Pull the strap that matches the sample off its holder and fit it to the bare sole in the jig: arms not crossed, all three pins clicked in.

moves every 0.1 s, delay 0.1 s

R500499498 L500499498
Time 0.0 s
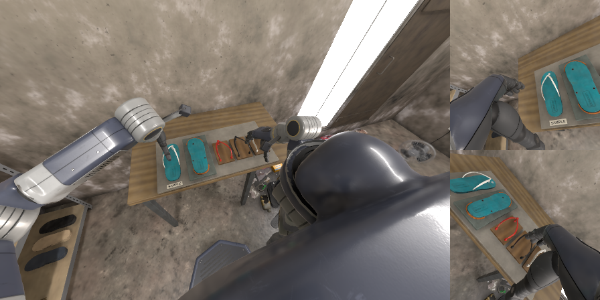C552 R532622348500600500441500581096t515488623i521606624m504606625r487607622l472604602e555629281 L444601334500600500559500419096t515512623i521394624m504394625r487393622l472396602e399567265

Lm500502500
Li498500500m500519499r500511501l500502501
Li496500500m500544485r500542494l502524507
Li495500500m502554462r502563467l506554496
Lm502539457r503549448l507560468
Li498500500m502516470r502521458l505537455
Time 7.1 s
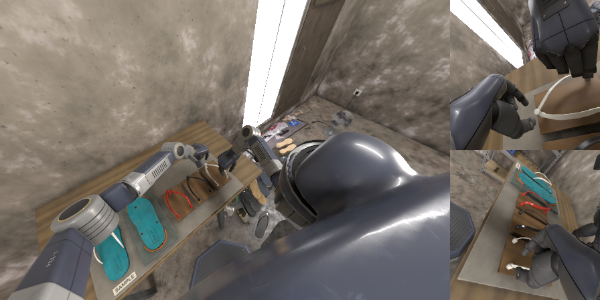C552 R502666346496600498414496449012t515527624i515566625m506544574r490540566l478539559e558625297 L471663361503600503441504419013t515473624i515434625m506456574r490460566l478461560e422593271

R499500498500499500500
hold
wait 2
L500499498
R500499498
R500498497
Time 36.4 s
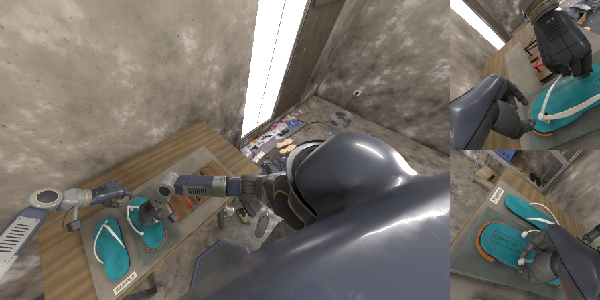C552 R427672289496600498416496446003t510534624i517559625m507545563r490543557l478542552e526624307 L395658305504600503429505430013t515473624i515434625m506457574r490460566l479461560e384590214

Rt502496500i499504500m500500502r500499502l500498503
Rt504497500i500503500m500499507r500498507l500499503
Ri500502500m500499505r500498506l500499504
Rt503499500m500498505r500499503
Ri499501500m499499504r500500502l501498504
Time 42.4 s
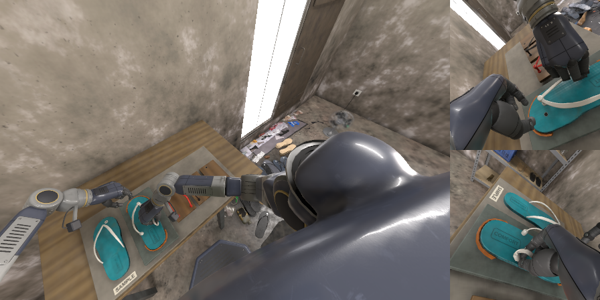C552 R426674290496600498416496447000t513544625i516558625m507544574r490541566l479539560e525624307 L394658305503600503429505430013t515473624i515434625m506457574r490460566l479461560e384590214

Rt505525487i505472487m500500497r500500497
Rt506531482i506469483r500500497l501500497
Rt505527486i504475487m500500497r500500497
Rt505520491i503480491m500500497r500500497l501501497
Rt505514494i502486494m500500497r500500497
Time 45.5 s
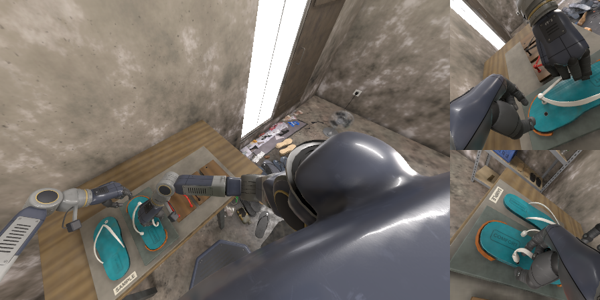C552 R426672289496600498416496446012t515527624i515566625m506544574r490540566l478539559e526624307 L395658305504600503429505430013t515473624i515434625m506457574r490460566l479461560e384590214

hold
hold
hold
hold
hold
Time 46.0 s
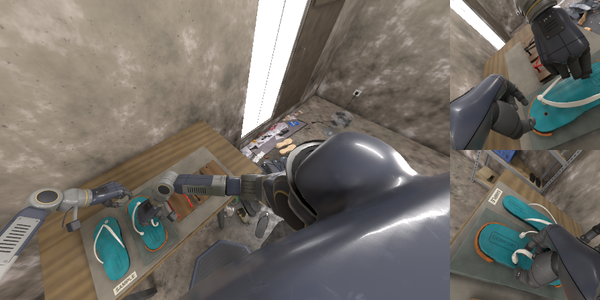C552 R426671289496600498416496446012t515527624i515566625m506544574r490540566l478539559e526624308 L395658305504600503429505430013t515473624i515434625m506457574r490460566l479461560e384590214

hold
R502499498502501501500
R502500497505502502500
R502501496509504503500
R502501495513506505500
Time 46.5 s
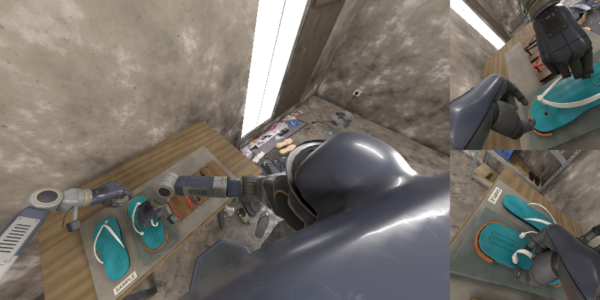C552 R426671289494600503415497448012t515527624i515566625m506544574r490540566l478539559e528625305 L395658305504600503429505430013t515473624i515434625m506457574r490460566l479461560e384590213

R503501494515506506500
R503500495515507506500
R502501495515507505500e508507481
R502502495515507505500e507506481
R502502495515506506500e507506479
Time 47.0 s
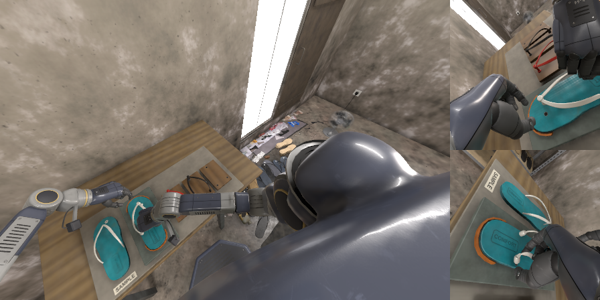C552 R427672287486594531409500459012t515527624i515566625m506544574r490540566l478539559e533630294 L395658305504600503429505430013t515473624i515434625m506457574r490460566l479461560e384590214

R502501495515506506500
R503502494516507505500
R503502495516507505500
R502502496516506506500
R502503496515506506500
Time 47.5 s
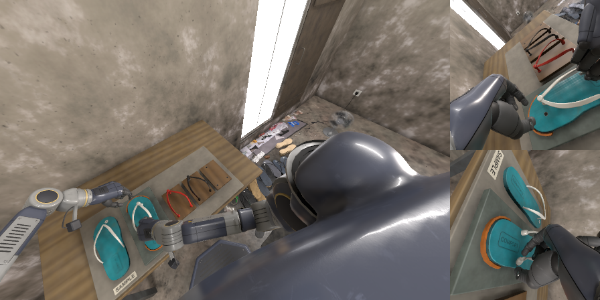C552 R427672286483580558404500471012t515527624i515566625m506544574r490540566l478539559e536631285 L395658305504600503429505430013t515473624i515434625m506457574r490460566l479461560e384590214

R502503496514506505500
R501501497513506505500
R500501499508504504500
R500501501504502502500
hold
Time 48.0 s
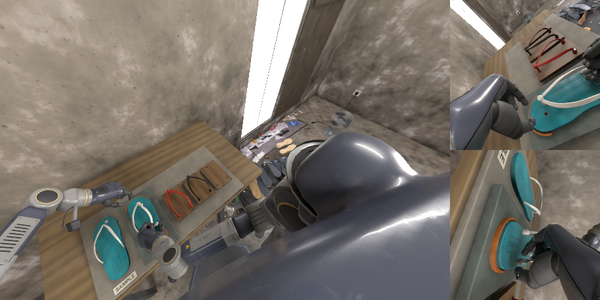C552 R427673285482565574402497479012t515527624i515566625m506544574r490540566l478539559e531631287 L395658305504600503429505430013t515473624i515434625m506457574r490460566l479461560e384590214

R502501501
hold
hold
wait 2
R501498500
Rt500504500i500498500
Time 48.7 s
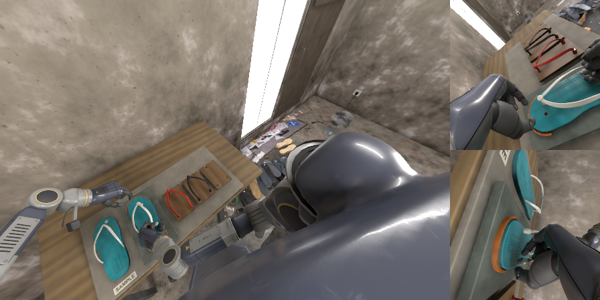C552 R427674285483564575402497480012t515527624i515566625m506544574r490540566l478539559e531631287 L395658305504600503429505430013t515473624i515434625m506457574r490460566l479461560e384590214

Ri500497500
Rt500504500
R501499499t500503500i500497500
Rt500499500i500501500
Rt500504499i500496499m500500499r500500499
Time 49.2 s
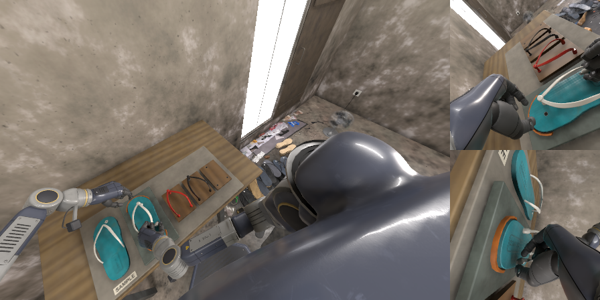C552 R427673285483564575402497480006t515532624i516563625m506544574r490540566l478539559e531631287 L395658305504600503429505430013t515473624i515434625m506457574r490460566l479461560e384590214

Rt500501500i500498500m500499500r499500500
Rt500503499i500497499m500500499
Rt500509498i501492498m500500497r500501498l501501498
Rt500501500i500501500m500501500r501500500l501500500
Rt501505499i501495499m500500499r500500499l500500499
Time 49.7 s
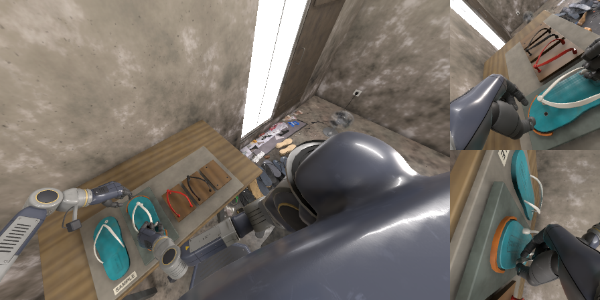C552 R427673285483564575402497480001t515535623i516559624m506544572r490541565l479539558e531631287 L395658305504600503429505430013t515473624i515434625m506457574r490460566l479461560e384590214

Rt501511496i502489496m500500497r500500497l500500498
Rt501514495i502486495
Ri502486495m500500497r500500497l501501497
Rm500500497r500500497
Rm500500497l501501498
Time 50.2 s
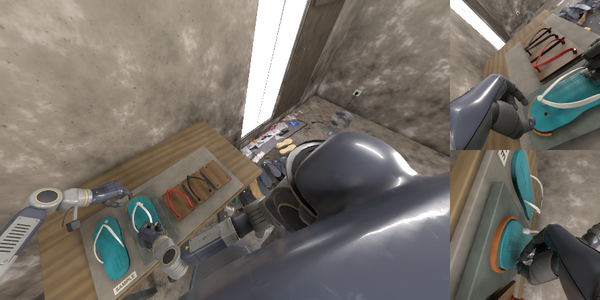C552 R427673285483564575402497480000t515536623i516558624m506544569r490540561l479540555e531631287 L395658305504600503429505430013t515473624i515434625m506457574r490460566l479461560e384590214

Rm500500497r500501497l500500498
hold
Rt502514495i502487495m500500497r500501497l500500498
hold
hold
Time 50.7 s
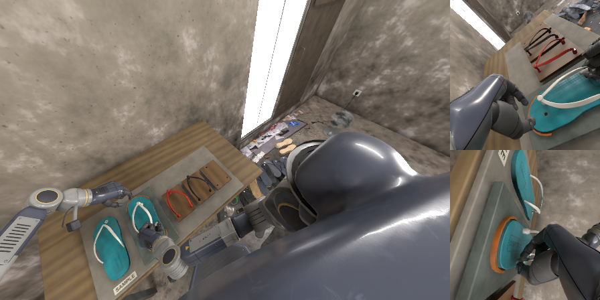C552 R427673285483564575402497480000t515536623i516558624m506544565r490541557l479540552e531631287 L395658305504600503429505430013t515473624i515434625m506457574r490460566l479461560e384590214

Rm500501499r499501499l500501499
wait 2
R501499501498500500500
R501498502494500499500
R501497502489500498500
R501496503486500498500
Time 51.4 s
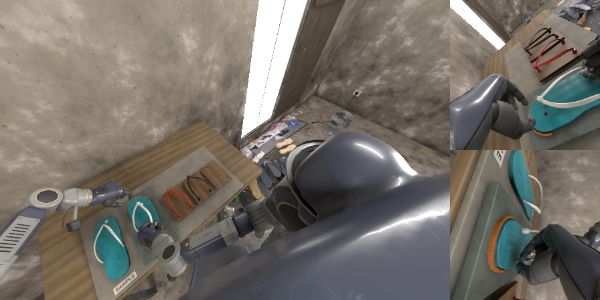C552 R427673285484570569402497481000t515536623i516558624m507545563r490542556l478541551e532631287 L395658305504600503429505430013t515473624i515434625m506457574r490460566l479461560e384590214

R501495504484500498500
R500495505483500498500
R500495505483500498500
R500496505483500498500
R501497505483500497500
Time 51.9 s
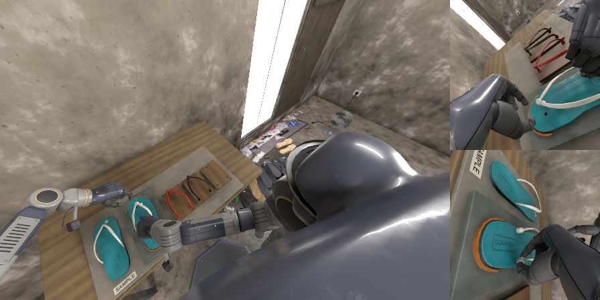C552 R427672287488588547402496481000t515536623i516558624m507545563r490542556l478541551e534631286 L395658305504600503429505430013t515473624i515434625m506457574r490460566l479461560e384590214

R501497505483500497500
R501498505482500497500
R500498506482500498500
R500499505483500498500e495496517
R500499505484500498500
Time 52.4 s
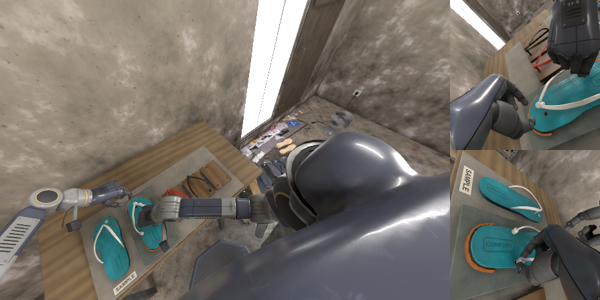C552 R426671289493598516402495483000t515536623i516558624m507545563r490542556l478541551e533630291 L395658305504600503429505430013t515473624i515434625m506457574r490460566l479461560e384590214

R501499504488500498500
R501499502492500499500
hold
R501499500499500500500
hold
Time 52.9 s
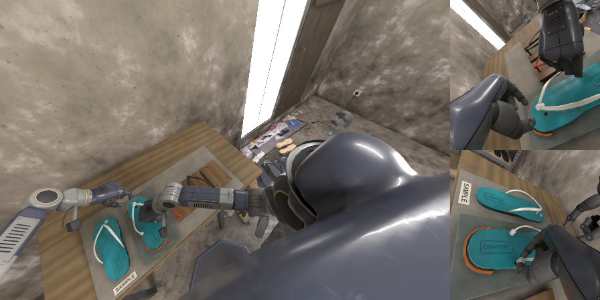C552 R426671289495600499401495483000t515536623i516558624m507545563r490542556l478541551e531629296 L395657305503600503429505430013t515473624i515434625m506457574r490460566l479461560e384590214

hold
R502502499
R502503499
R502503500
R501502500
hold
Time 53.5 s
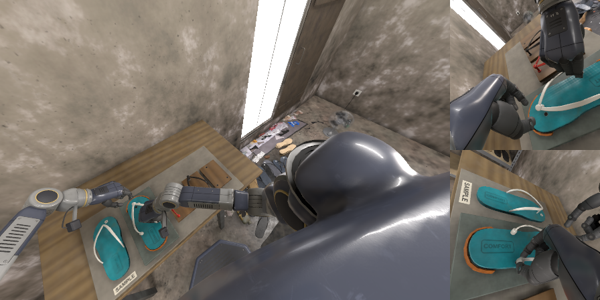C552 R426672290495600499401495483000t516536623i516558624m507545563r490542556l478541551e531629296 L395657305503600503429505430013t515473624i515434625m506457574r490460566l479461560e384590214

hold
R501501500
hold
hold
Rt503521491i504480491r500501500
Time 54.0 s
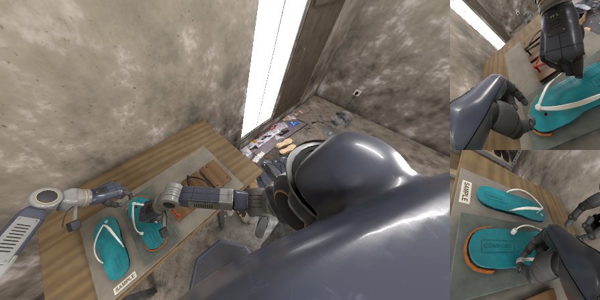C552 R426672290495600499401495483000t516536623i516558624m507545563r490542556l478541551e531629296 L395658305503600503429505430013t515473624i515434625m506457574r490460566l479461560e384590214

Rt503524489i504477489
R502502500t503525489i503475488
R502503499
R502504499
R502506499
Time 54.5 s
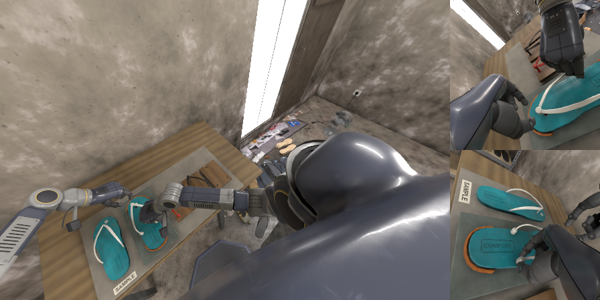C552 R426672290495600499401495484000t515537623i518558624m507545563r490543556l478541551e532629296 L395658305504600503429505430013t515473624i515434625m506457574r490460566l479461560e384590214

R502507499
R502507499t506524490
R502507500
hold
hold
